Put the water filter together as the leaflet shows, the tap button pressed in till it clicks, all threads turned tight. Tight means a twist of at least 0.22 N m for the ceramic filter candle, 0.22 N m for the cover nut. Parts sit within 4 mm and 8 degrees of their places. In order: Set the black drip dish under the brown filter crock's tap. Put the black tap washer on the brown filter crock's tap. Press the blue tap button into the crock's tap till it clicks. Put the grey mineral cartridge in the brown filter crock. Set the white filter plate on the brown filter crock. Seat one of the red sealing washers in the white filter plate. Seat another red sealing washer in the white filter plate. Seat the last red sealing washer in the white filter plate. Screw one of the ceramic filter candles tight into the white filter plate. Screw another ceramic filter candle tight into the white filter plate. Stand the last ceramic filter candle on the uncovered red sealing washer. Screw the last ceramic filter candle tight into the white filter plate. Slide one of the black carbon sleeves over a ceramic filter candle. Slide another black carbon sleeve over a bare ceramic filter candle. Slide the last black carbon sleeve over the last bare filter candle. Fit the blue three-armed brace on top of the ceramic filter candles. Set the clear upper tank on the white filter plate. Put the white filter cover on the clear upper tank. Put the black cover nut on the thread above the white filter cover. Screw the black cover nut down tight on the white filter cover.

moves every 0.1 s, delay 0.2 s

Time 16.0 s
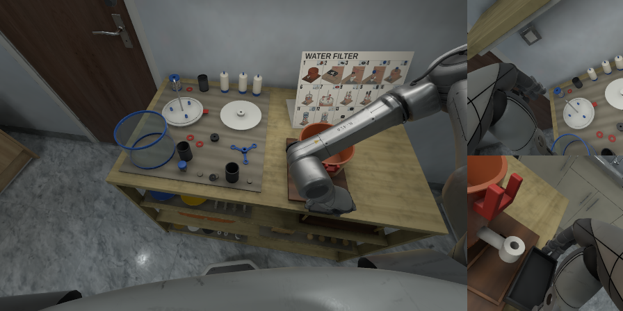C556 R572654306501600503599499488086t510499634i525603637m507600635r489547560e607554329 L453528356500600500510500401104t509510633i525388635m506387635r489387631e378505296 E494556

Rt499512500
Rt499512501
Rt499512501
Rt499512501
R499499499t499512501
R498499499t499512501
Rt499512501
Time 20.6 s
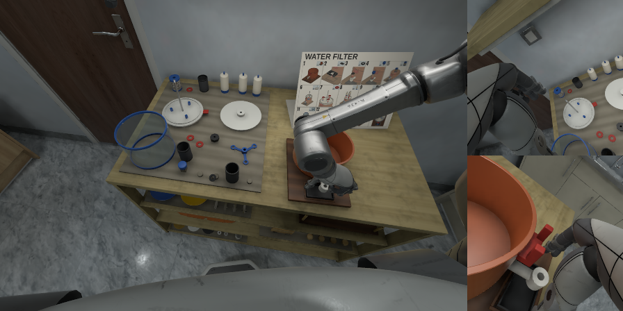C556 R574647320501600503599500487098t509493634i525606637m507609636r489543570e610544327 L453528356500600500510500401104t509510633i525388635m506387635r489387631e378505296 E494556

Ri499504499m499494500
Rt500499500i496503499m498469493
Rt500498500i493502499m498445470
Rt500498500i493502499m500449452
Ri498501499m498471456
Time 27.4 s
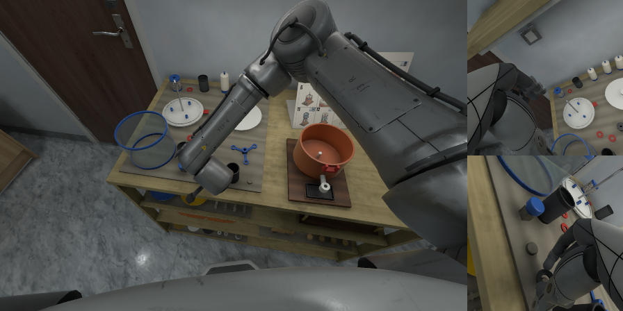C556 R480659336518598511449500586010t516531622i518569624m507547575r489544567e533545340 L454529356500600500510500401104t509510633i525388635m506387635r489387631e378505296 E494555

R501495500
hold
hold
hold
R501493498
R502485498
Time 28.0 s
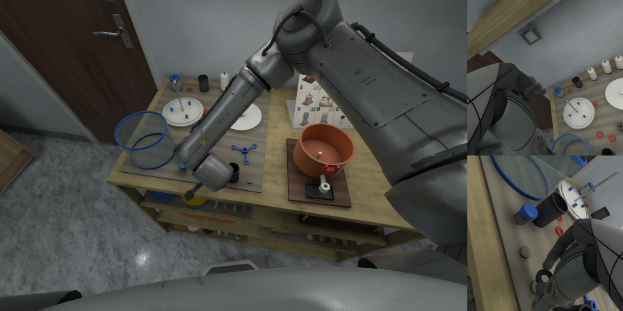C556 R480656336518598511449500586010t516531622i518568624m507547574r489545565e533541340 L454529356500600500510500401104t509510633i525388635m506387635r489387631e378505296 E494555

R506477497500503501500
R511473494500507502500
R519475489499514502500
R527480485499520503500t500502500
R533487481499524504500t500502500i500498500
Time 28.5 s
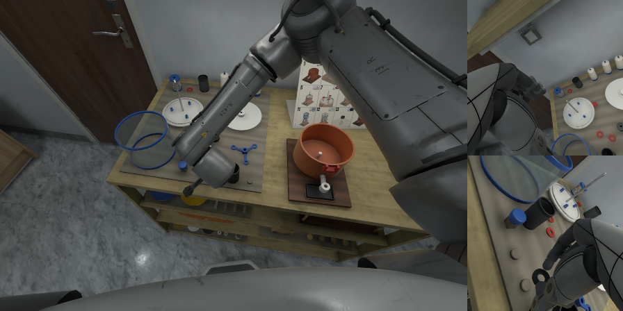C556 R483647335517598510453499588007t517533622i519566623m507547574r489545565e536535340 L454529356500600500510500401104t509510633i525388635m506387635r489387631e378505296 E494555

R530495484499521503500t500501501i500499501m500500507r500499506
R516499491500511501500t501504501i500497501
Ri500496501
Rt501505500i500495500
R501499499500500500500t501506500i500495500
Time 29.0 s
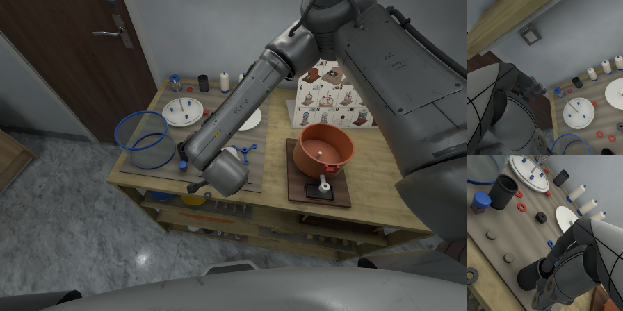C556 R495641328514599503485499599003t517536622i519564624m507547579r489544570e543535342 L453529356500600500510500401104t509510633i525388635m506387635r489387631e378505296 E494556

R501499499t500500499i500501500
R502499499500502500500t499495500i499506500
R502499499501506500500t499490500i499510500
R503500500501512499500t498489500i498511499
R505500501501518498500t498489500i498511500
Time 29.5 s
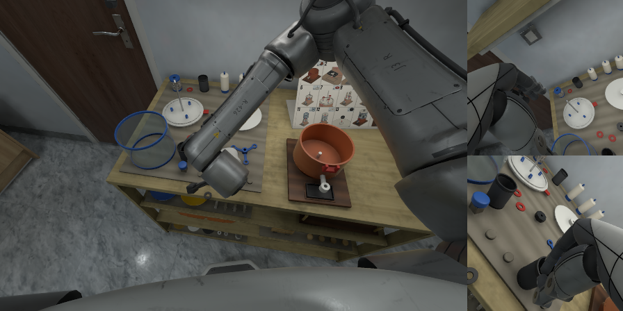C556 R496641327514599503487499599000t518540622i519561624m507547580r489544571e543535342 L454529356500600500510500401104t509510633i525388635m506387635r489387631e378505296 E494555

R506499501502523498500i499507500
R506499501502526497500
R507500501501528497500
R507500501501528497500
R507500502501527496500e491505499
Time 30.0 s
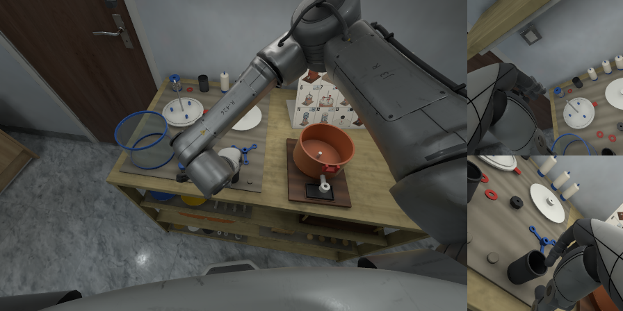C556 R498641328518598500523496597019t516526622i517575624m507547580r489544571e540541341 L453529356500600500510500401104t509510633i525388635m506387635r489387631e378505296 E494555

R507500502500527496500e487496498
R507499502500528496500e489495498
R507499502500528497500e497501500
R508499502499527497500e499501500
R509499503498527497500e502502501
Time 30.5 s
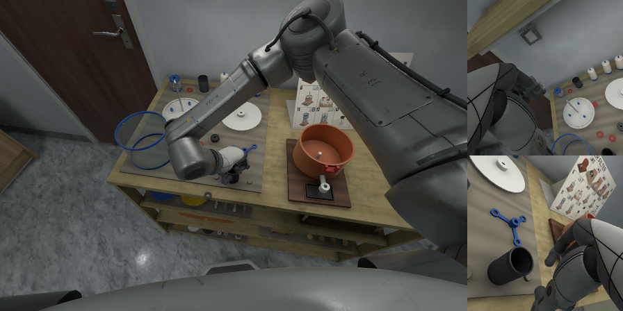C556 R502641329522597490569492572019t516526622i517575624m507547580r489544571e535544341 L454529356500600500510500401104t509510633i525388635m506387635r489387631e378506296 E494556

R508499503498528497500e509508502
R508500502498528497500e510509502
R509499502498528498500e509502502
R509499502498527498500e512504502
R509500502497527498500e517513503
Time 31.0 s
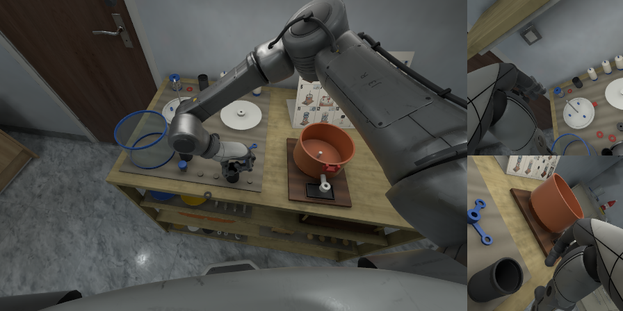C556 R505640330519595477595488527019t516526622i517575624m507547580r489544571e538545341 L454528356500600500510500401104t509510633i525388635m506387635r489387631e378505296 E494556

R509500502497528499500e522515503
R509500502497528500500
R510499502497527500500
R510500501496527499500
R509500501496527500500
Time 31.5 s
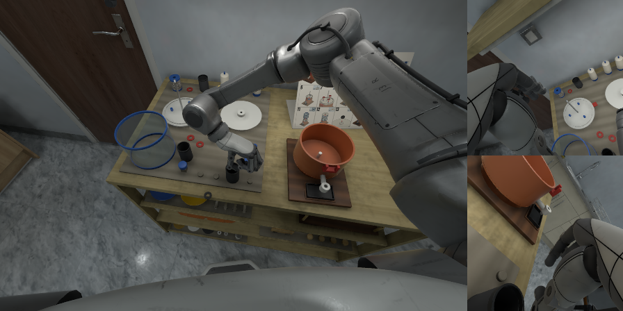C556 R509640331506594466596485476019t516526622i517575624m507547580r489544571e549550342 L454528356500600500510500401104t509510633i525388635m506387635r489387631e378505296 E494555

R509500501497527501500
R510501501497528501500
R510507500497525501500
R508516500497520501500
R505525500498514501500
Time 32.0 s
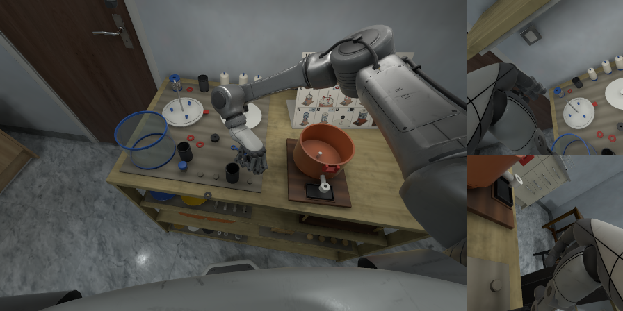C556 R513641332487591461571481432019t516526622i517575624m507547580r489544571e566556342 L453529356500600500510500401104t509510633i525388635m506387635r489387631e378505296 E494555

R503531499499508501500
R501528499500503501500
R500520499501501500500
R501509499
R501502498
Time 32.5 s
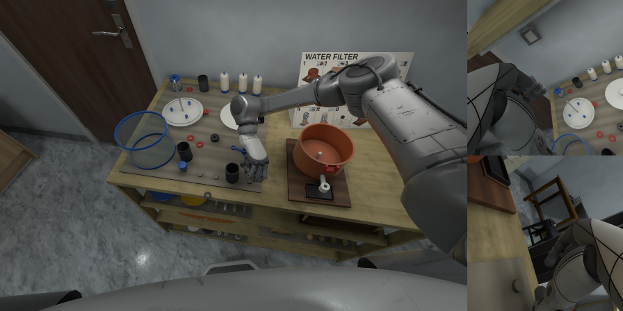C556 R514654332477590462553479418019t516526622i517575624m507547580r489544571e572568339 L453529356500600500510500401104t509510633i525388635m506387635r489387631e378505296 E494556

hold
hold
hold
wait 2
R500499499
hold
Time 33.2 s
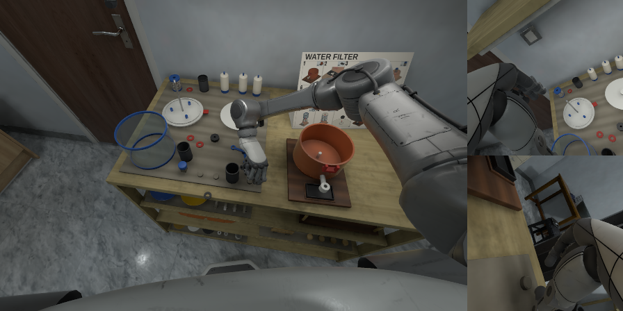C556 R514657332477590463553480418019t516526622i517575624m507547580r489544571e571569339 L453529356500600500510500401104t509510633i525388635m506387635r489387631e378505296 E494555

hold
R500494499
R500487499e500490502
R500476497
R498468495501498500500
R493465488502494499500
R488467480504490497500
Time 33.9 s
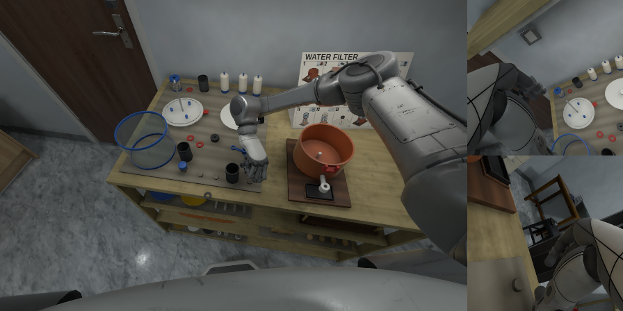C556 R514651332477590463553480418019t516526622i517575624m507547580r489544571e573565340 L454529356500600500510500401104t509510633i525388635m506387635r489387631e378505296 E494555

R481477473507485496500
R475488469509480496500
R470498472510478496500
R468506477510478497500
R466515486511477498500
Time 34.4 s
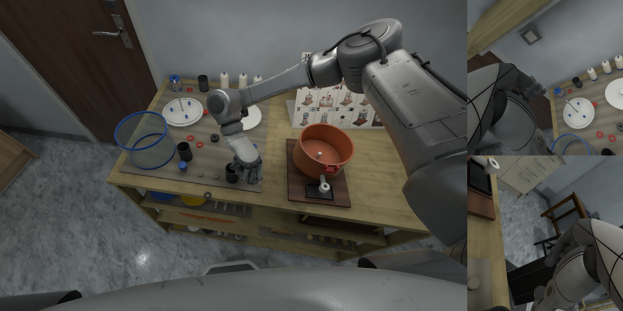C556 R506638321489595470570486430019t516526622i517575624m507547580r489544571e563552343 L453529356500600500510500401104t509510633i525388635m506387635r489387631e378505296 E494556

R464521495512477499500
R464526503511478501500e439506486
R465530508511479502500
R471528509509482502500
R478525509507487503500
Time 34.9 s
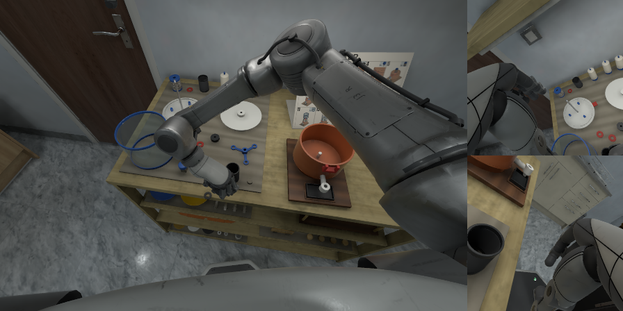C556 R488647317502599488593494464019t516526622i517575624m507547580r489544571e530552339 L454529356500600500510500401104t509510633i525388635m506387635r489387631e378505296 E494555

R488519506505492503500
R496512503
R499505501501499501500
R500501500
hold
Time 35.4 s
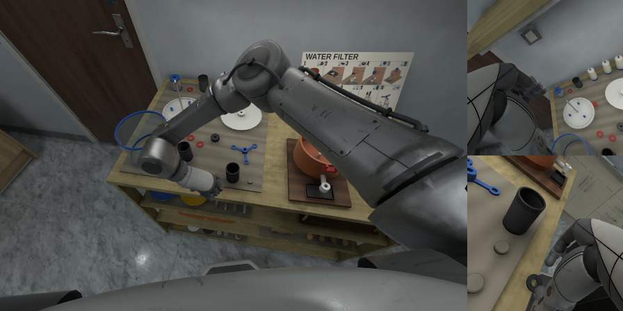C556 R477659321500600499599500484019t516526622i517575624m507547580r489544571e516558332 L454528356500600500510500401104t509510633i525388635m506387635r489387631e379505296 E494555

hold
hold
hold
R502499499
R502500499
hold
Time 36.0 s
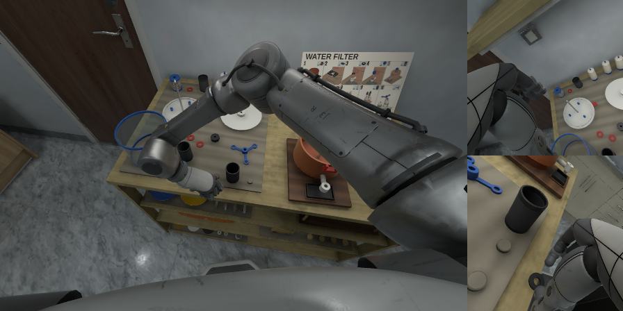C556 R477660321500600499599500484019t516526622i517575624m507547580r489544571e516558332 L454528356500600500510500401104t509510633i525388635m506387635r489387631e378505296 E494556

hold
hold
R501501499
R502505499
R502510500501500500500
R501512500
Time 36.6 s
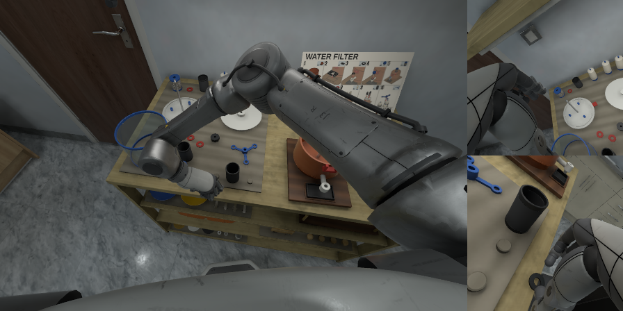C556 R477660321500600499599500484019t516526622i517575624m507547580r489544571e516559332 L454528356500600500510500401104t509510633i525388635m506387635r489387631e378505296 E494555

R501510499
R502506499e503511499
R502502499
R501500499
hold
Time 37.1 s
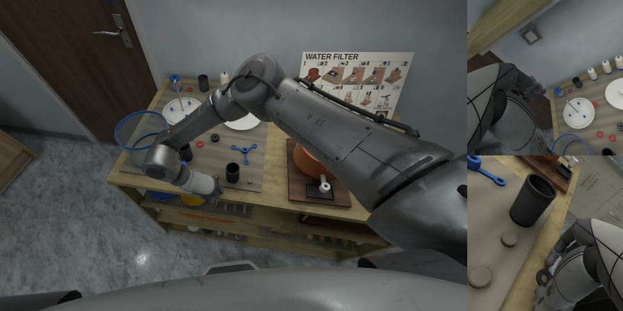C556 R477666321500600500599500484019t516526622i517575624m507547580r489544571e516563331 L454528356500600500510500401104t509510633i525388635m506387635r489387631e378505296 E494556

Rt501504500i501496500
R501500499t501505500i501495500
Rt501505500i501495500
Rt501505500i500495500
Rt501505500i500495500
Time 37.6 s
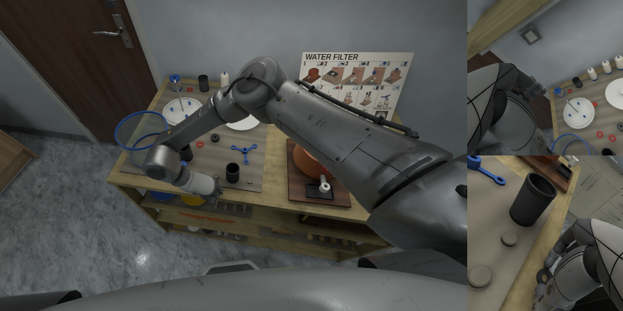C556 R477666321500600500599500484014t516530622i518572624m507547580r489544571e516564331 L454529356500600500510500401104t509510633i525388635m506387635r489387631e378505296 E494555

Rt501505500i500495500
Rt500501499i500499499
Rt500504499i501496498m500500498r500500498
R501498499t500505498i501495497m500500496r500500497
R501495499t500505499r500500497
R501490499m500500497r500500497
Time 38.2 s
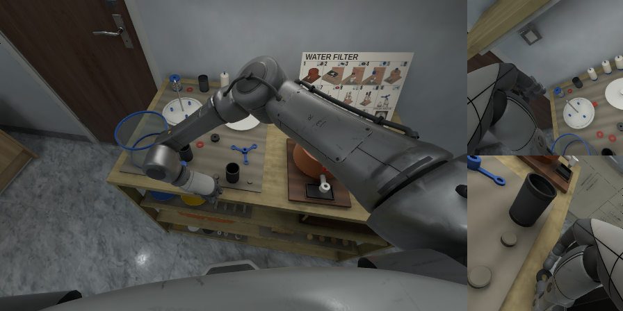C556 R477666321500600500599500484009t517533622i518569623m507547580r489544571e516564331 L454529356500600500510500401104t509510633i525388635m506387635r489387631e378505296 E494556

R501484499m500500497r500500497
R501483499i500495499m500500497r500500497
R501487499
R501493500m500500497r500501497
R501497500
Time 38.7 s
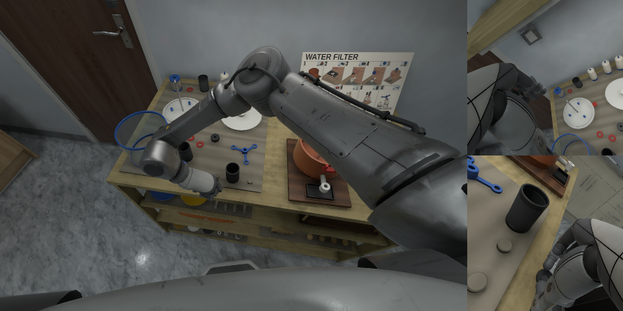C556 R477660321500600500599500484009t517533623i518568623m507547574r489544566e517560333 L454529356500600500510500401104t509510633i525388635m506387635r489387631e378505296 E494555

Rt500505498i501495498m500500497
Rt500505498m500501498r500501498
hold
R505498499
R510495499
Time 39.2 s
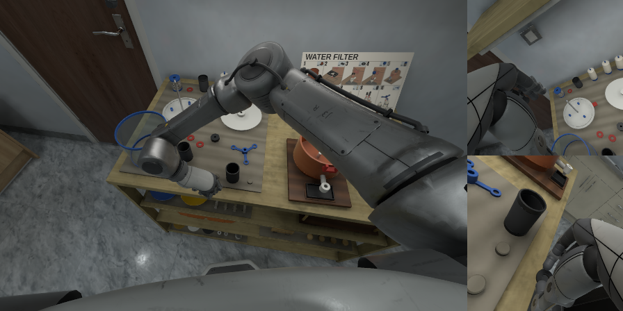C556 R477659321500600500599500484009t517533622i518568624m507548570r489545563e517558333 L454529356500600500510500401104t509510633i525388635m506387635r489387631e378505296 E494555

R521491499501500499500
R534486499
R545482499501501500500
R553478499501502500500
R558476499501501499500
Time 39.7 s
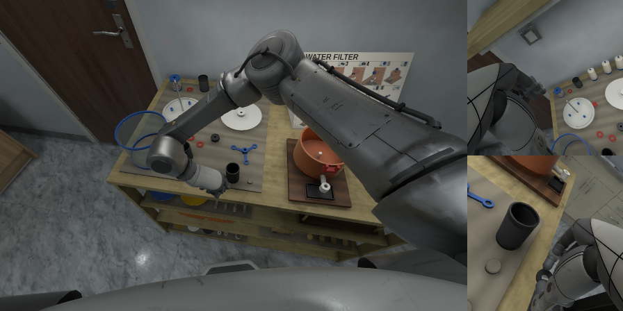C556 R486655321501600501599500485009t517533622i518568624m507548570r489545561e524554336 L454529356500600500510500401104t509510633i525388635m506387635r489387631e379505296 E494555

R559476499501501498500
R558476499501501498500
R558477499501501498500
R558477499501502498500
R559476499502502498500
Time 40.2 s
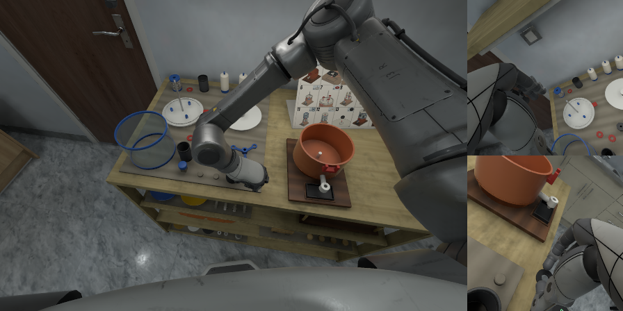C556 R516643322501600505598500483009t517533622i518568624m507548570r489545561e548539342 L454529356500600500510500401104t509510633i525388635m506387635r489387631e378505296 E494555

R559476499e551469491
R558476499501501498500e550471486
R558478499502501498500e553473482
R558483498502501498500e553478479
R553493498e546487480
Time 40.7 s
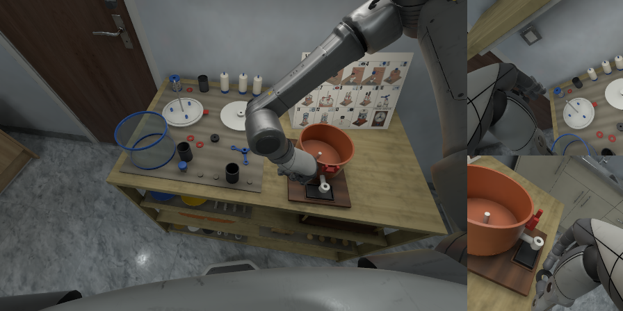C556 R547630322502600508598500481009t517533622i518568624m507548570r489545561e577523339 L453529356500600500510500401104t509510633i525388635m506387635r489387631e378505296 E494555

R543509499501501499500e534503486
R530524500e527525493
R517534500500501498500e513536503
R507533499
R501524499
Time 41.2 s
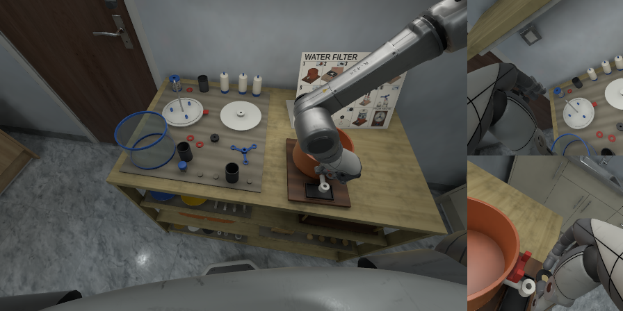C556 R572631322503599510598500479009t517533622i518568624m507548570r489545561e600521330 L453528356500600500510500401104t509510633i525388635m506387635r489387631e377506296 E494555

R500513498501500500500
R500504498
hold
hold
hold
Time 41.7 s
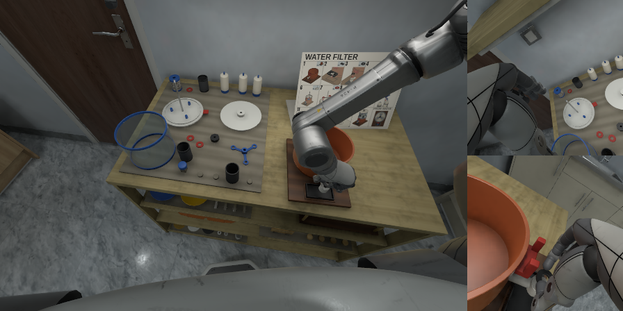C556 R574643322504599510598498479009t517533622i518568624m507548570r489545561e599531332 L453529356500600500510500401104t509510633i525388635m506387635r489387631e378505296 E494555

hold
hold
R499499499
hold
hold
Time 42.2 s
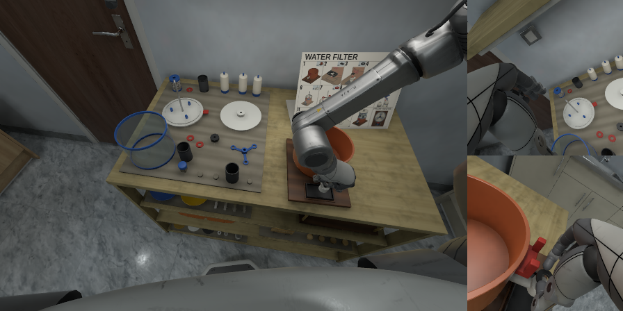C556 R574643322504599510598498479009t517533622i518568624m507548570r489545561e599531332 L453529356500600500510500401104t509510633i525388635m506387635r489387631e378505296 E494555

hold
R499502499
R499504499
R499506499500500499500
R499507499499500499500
R500506498
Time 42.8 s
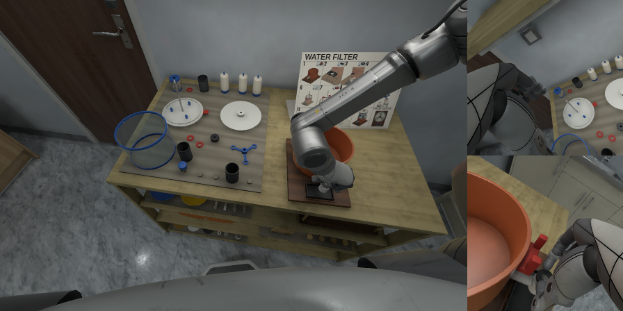C556 R574644322504599510598498479009t517533622i518568624m507548570r489545561e599532333 L453529356500600500510500401104t509510633i525388635m506387635r489387631e378505296 E494555

R500503498
R500501499
hold
hold
Rt500504499i500496498
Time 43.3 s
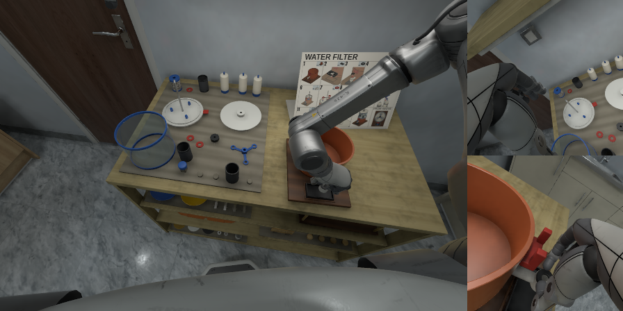C556 R573646322505599509598497479009t517533622i518568624m507548570r489545561e597535334 L453529356500600500510500401104t509510633i525388635m506387635r489387631e377505296 E494555

Rt500501500i500499500
Rt500499500i500501500
hold
Rt500498500i500502500
Rt499496500i499504500m500499504r500499504
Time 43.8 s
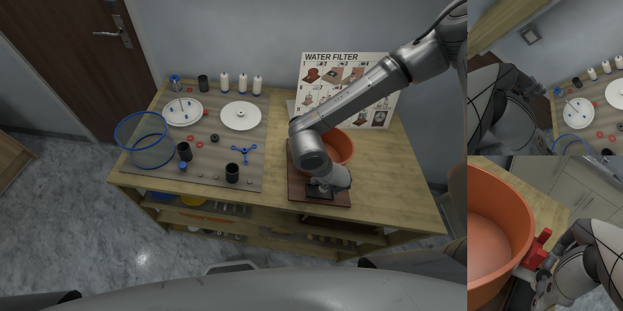C556 R573646322505599509598497479009t517533622i518568624m507548570r489545561e597535334 L453529356500600500510500401104t509510633i525388635m506387635r489387631e378505296 E494555

Rt499493500i499507500m500499506r500499506
Rt499495500m500499508r500499506
Rm500500506r500499506
hold
R500499499t500499500m500500502
R500495499
